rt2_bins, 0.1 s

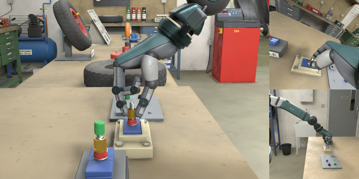R 620 -148 65, 16 21 -97, 80 -59 1, 1, tips 14 35 124, 16 58 125, 7 44 68. Camera 787 335 240, -32 -91 -26, -94 34 -1

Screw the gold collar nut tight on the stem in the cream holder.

0 127 128 128 135 122 118 255 128 128 128 128 128 128 128 128 128
